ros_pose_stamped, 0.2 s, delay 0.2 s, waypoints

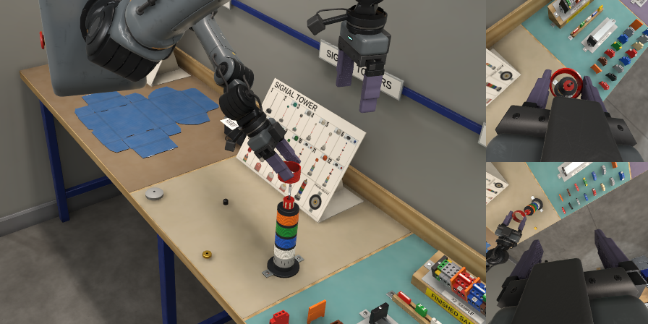R 446 -295 645, 0 0 -100, 0 -100 0, 94. L 433 -44 313, 55 -40 -73, -58 -81 0, 54. Base. Camera -47 -1212 1160, 24 80 -55, 96 -28 3
right_pose: {position: {x: 0.4458, y: -0.2952, z: 0.6446}, orientation: {x: 1.000, y: 0.000, z: 0.000, w: 0.001}}
right_gripper: {position: 0.0940}
left_pose: {position: {x: 0.4331, y: -0.0436, z: 0.3130}, orientation: {x: 0.885, y: -0.286, z: 0.349, w: 0.111}}
left_gripper: {position: 0.0543}
base: {forward: 0.0000, left: 0.0000, turn_left: 0.000}

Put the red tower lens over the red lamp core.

right_pose: {position: {x: 0.4457, y: -0.2953, z: 0.6445}, orientation: {x: 1.000, y: 0.000, z: 0.000, w: 0.000}}
left_pose: {position: {x: 0.4312, y: -0.0601, z: 0.3089}, orientation: {x: 0.885, y: -0.286, z: 0.349, w: 0.112}}
left_gripper: {position: 0.0494}
base: {forward: 0.0004, left: -0.0002, turn_left: -0.001}
